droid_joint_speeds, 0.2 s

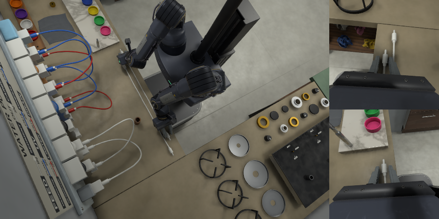R joints -54 54 -35 122 -37 46 148, 341 -202 877, 0 -65 -76, -100 0 0, 26. L joints -19 39 -15 129 -72 54 162, 338 306 876, -1 64 -77, 100 1 0, 26. Torso joints 521. Base. Camera 661 384 2087, -29 -16 -94, -86 48 18

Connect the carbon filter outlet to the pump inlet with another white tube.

[0.00, 0.00, 0.00, 0.00, 0.00, 0.00, 0.00, 1.00, 0.00, 0.00, 0.00, 0.00, 0.00, 0.00, 0.00, 0.97, 0.000, 0.000, 0.000, 0.00]
